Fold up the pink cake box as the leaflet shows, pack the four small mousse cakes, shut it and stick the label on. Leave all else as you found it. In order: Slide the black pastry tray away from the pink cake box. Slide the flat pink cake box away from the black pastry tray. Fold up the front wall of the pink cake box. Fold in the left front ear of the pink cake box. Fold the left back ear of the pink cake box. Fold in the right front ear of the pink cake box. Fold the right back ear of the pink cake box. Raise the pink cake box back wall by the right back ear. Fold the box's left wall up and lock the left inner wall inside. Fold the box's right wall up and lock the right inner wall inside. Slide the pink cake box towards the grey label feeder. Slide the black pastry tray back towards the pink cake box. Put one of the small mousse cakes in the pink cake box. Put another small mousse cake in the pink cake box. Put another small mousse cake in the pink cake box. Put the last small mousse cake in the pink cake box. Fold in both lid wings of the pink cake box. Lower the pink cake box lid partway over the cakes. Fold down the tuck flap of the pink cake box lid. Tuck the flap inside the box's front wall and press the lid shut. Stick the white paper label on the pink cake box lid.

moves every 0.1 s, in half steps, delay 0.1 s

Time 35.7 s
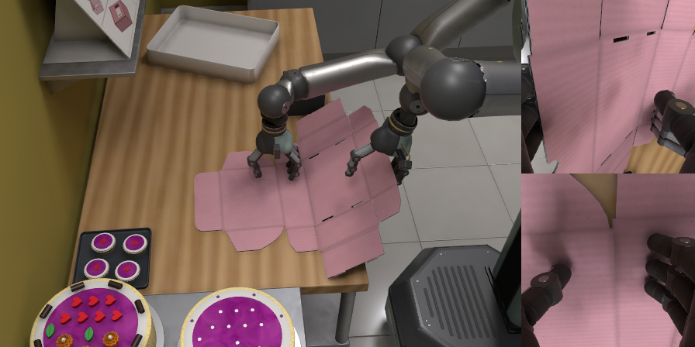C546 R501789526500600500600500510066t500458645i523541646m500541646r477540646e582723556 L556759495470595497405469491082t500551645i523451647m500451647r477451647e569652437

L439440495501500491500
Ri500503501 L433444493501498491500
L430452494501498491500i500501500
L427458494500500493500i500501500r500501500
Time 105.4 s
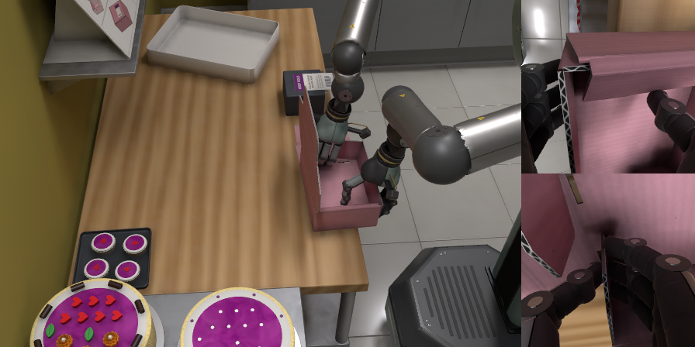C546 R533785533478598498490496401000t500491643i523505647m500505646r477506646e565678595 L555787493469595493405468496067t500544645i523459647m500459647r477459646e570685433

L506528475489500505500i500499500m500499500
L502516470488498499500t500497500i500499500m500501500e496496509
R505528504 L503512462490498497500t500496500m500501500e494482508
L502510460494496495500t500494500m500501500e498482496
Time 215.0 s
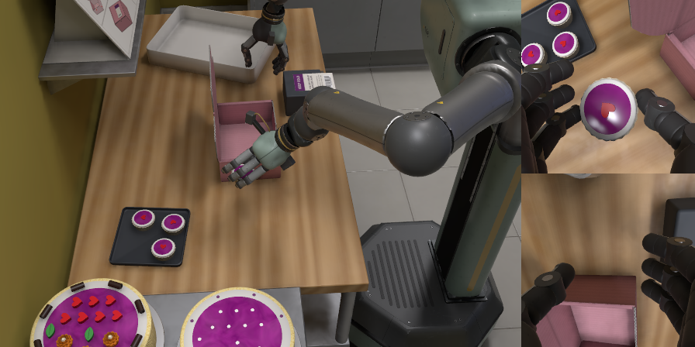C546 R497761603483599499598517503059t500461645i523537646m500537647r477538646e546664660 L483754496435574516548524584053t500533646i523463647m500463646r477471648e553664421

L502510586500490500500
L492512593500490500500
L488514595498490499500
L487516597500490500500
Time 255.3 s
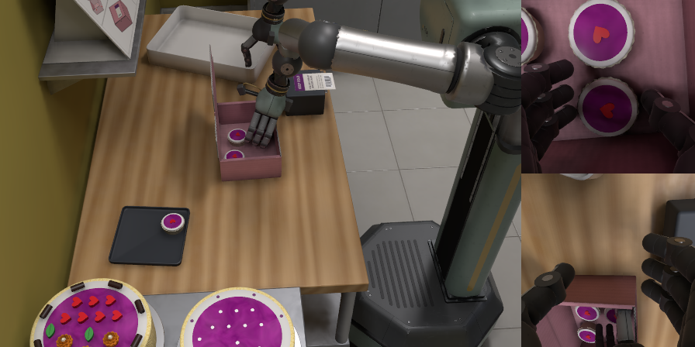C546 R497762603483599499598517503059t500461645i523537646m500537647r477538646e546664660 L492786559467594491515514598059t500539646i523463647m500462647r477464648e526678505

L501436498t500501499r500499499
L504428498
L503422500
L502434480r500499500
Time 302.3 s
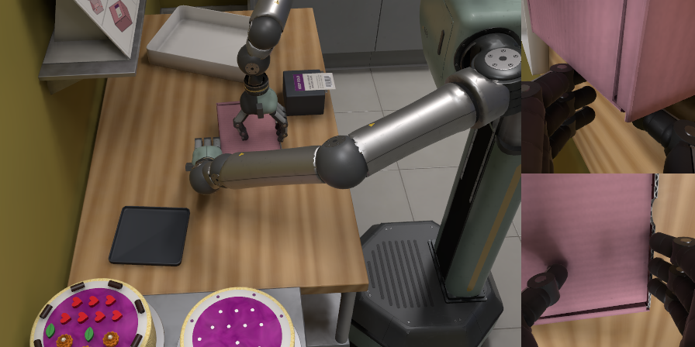C546 R495771542509600500599491508072t500454645i523543647m500543647r477544647e522662599 L460781533495553585504585447020t500520645i523482647m500482646r477482647e532704449

Li500500499
Rt500500501
R502498501500500500500
hold
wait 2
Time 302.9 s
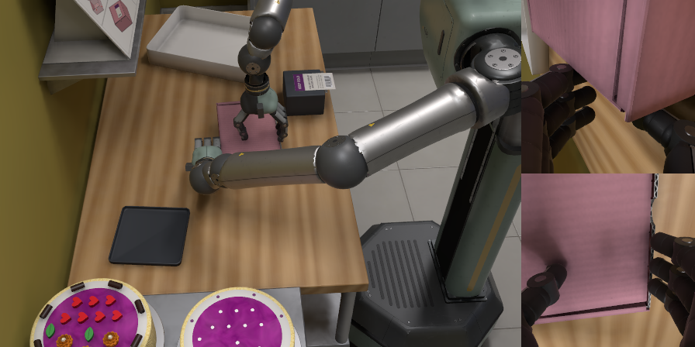C546 R495771542508600500599492508073t500454645i523544647m500544647r477544647e522662599 L459782533495553585504585447020t500520645i523482646m500482646r477482647e532704449

hold
R506504502500498497500t500501500
R507508500501498496500
R507510500501498496500 Li500499501
Rt500502500
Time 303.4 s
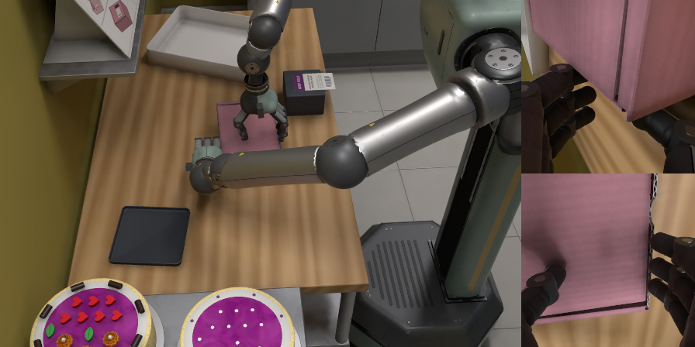C546 R495771542509600501599491508074t500453645i523544647m500544647r477544647e522662598 L459781533495553585504585447020t500520645i523482646m500482646r477482647e532704449

hold
Rt500503500
hold
R507508500t500503500
hold
Rt500504501
L503498502
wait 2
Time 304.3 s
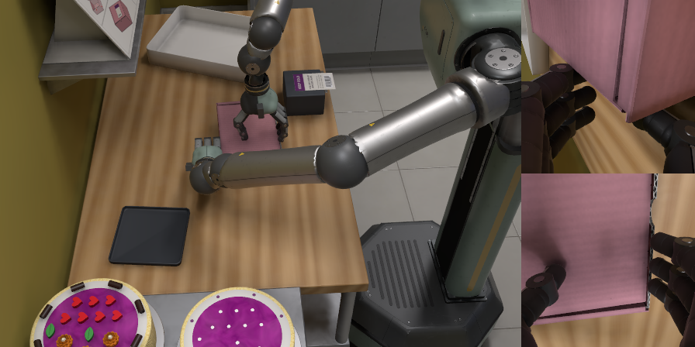C546 R495771542508600501599492508074t500453645i523544647m500544647r477544647e522662598 L460781533495553585504585447020t500520645i523481647m500482646r477482647e532704449

R506496502t500504500i500498500m500498500r500499499 L492494497
R504486501t500506500i500495500m500495500r500495500 L483488493
R500476500t500508500i500492500m500492500r500492500 L480486493
R502470501t500510500i500490500m500490500r500490500 L483486493i500500499
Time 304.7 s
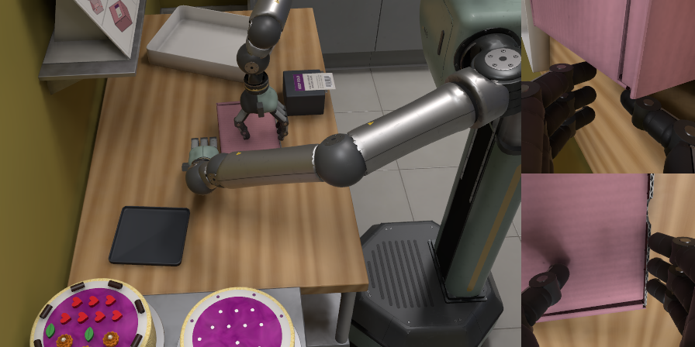C546 R495769542510599501599490509067t500457645i523541647m500541647r477541647e523662598 L457780532495553585504585447020t500520645i523481647m500482646r477482647e532703450

R500480503t500511500i500489500m500489500r500489500 L491490496
Rt500512500i500488500m500488500r500488500
Rt500502500i500499500m500499500r500498500
Rt500510498i500495499m500495499r500495499
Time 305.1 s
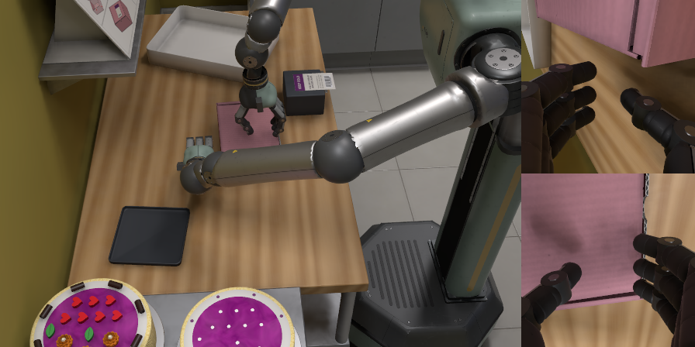C546 R495766542511599501599489509043t500468645i523528647m500529647r477528647e523660599 L455779531495553585504585447020t500520645i523481646m500482646r477482647e531703452

Rt500502500i500497500m500497500r500497500
R504496501t500502500i500499500m500499500r500499500 L503494502
R504486501t500508498i500496499m500496499r500495499e499490494 L502486501e498492506
R503474502t500501500i500499500m500499500r500499500e499478494 L503474500e499480509
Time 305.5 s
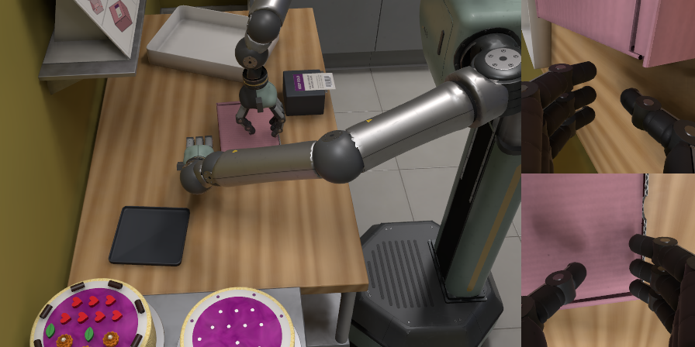C546 R495765542511599501599489509038t500472645i523526647m500527647r477526647e523659599 L455778531495553585504585447020t500520645i523481646m500482646r477482647e531703452

R502462501t500502500i500499500m500499500r500499500e498466496 L503462500e499468509
R502454501t500507498i500496499m500496499r500496499e498462496 L503454502e497462508
R503448502t500500501i500499500m500499500r500499500e501458496 L503448502e496458505
R503454502t500505499i500497500m500497500r500497500e500460497 L502452501e498460506
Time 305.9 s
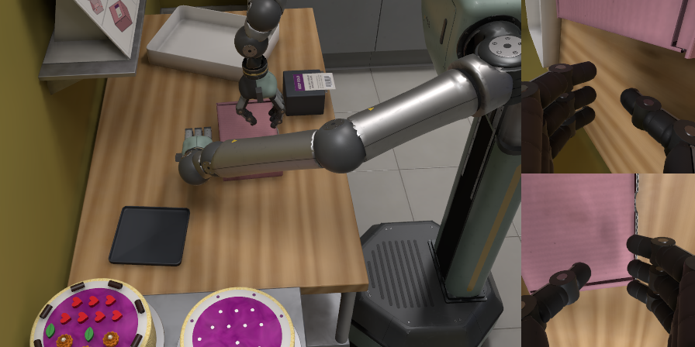C546 R495757542511599501599489509029t500477643i523523646m500524646r477523646e523652598 L455770531495553585504585447020t500520645i523481646m500482646r477482647e531696452

R502458501t500496502i500501501m500501501r500502501e498464496 L502458501e497464508
R500462503t500497501e498468496 L503462502e499468509
R500462503e498466496 L503460502e498468506
R503462502i500501500e499466494 L504462501e498468506
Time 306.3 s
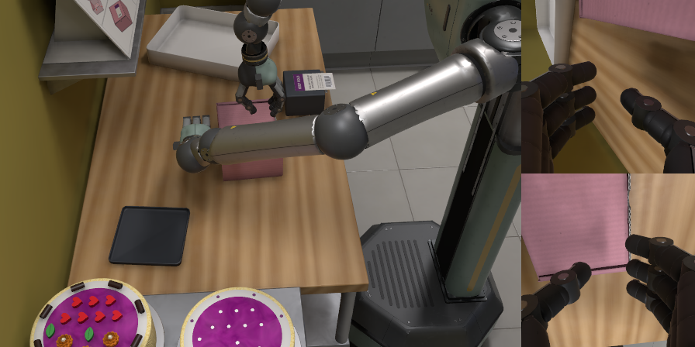C546 R495748542511599501599489509031t500475645i523524647m500524647r477524647e524643599 L455761531495553585504585447020t500520645i523481646m500482646r477482647e531686451

R504462501e499468494 L504462501e499468509
R503462502e498468496 L503460502e497468510
R502464501e498468496 L502462501e497468510
R502464501e499468494 L503464502e497468510
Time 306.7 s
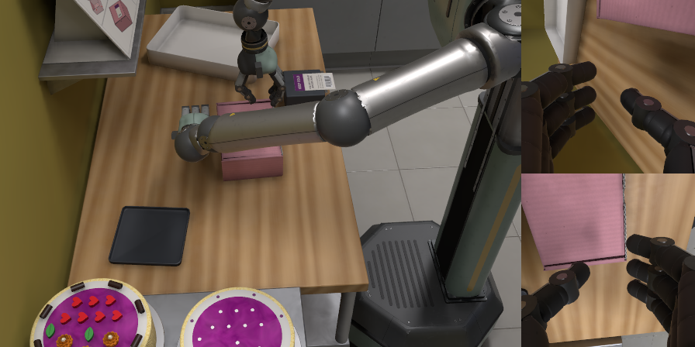C546 R495739542511599501599489509032t500475645i523524647m500524647r477524647e524635599 L455752531495553585504585447020t500520645i523481646m500482646r477482647e531678451

R503462502e499466494 L503462502e499468509
R503460502e498466496 L503458502e499466509
R503460502e498464496 L504458501e499464509
R502458501e499462494 L503458500e497464510
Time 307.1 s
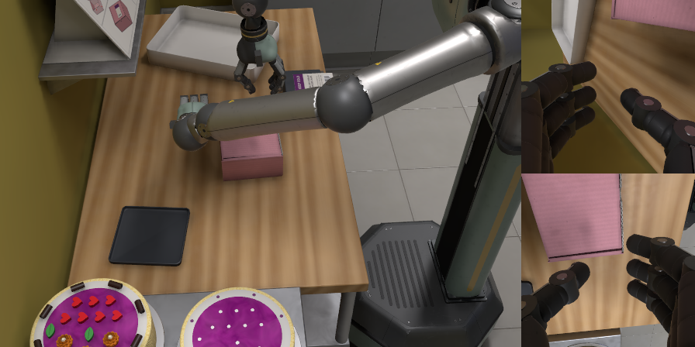C546 R495731542511599501599489509032t500474645i523524647m500524647r477524647e524627599 L455744531495553585504585447020t500520645i523481646m500482646r477482647e531670451

R503464502e497466493 L502464501e496468512
R503474502e497474493 L503474502e497476515
R503486502 L503486502e498488513
hold
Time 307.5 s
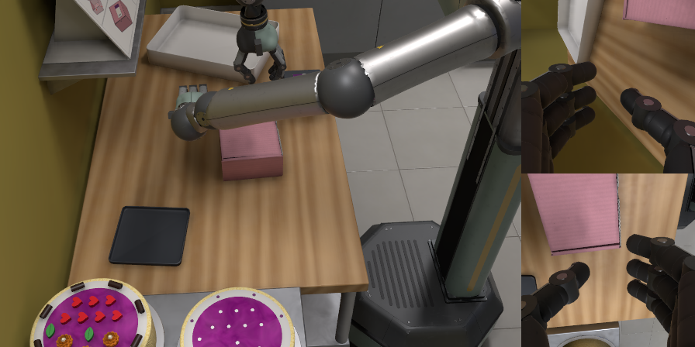C546 R495725542511599501599489509032t500474645i523524647m500524647r477524647e523619599 L455738531495553585504585447020t500520645i523481646m500482646r477482647e531662452

hold
R502498501
hold
L504496501r500501500
